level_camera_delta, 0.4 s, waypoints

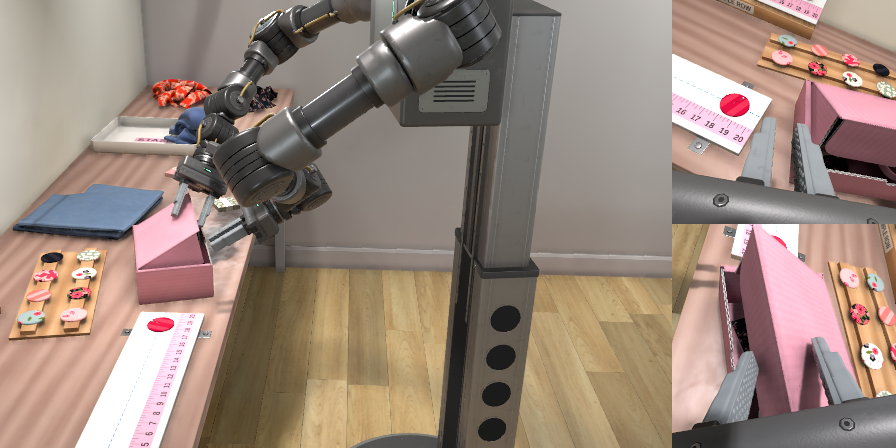R -300 682 1577, -23 66 -71, -85 -50 -19, 49. L -218 667 1420, -85 49 -20, -24 -2 97, 16. Base. Camera 809, 1 40 92, 100 -2 0

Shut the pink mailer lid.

R515514505501500495505 L500501500 B500500500
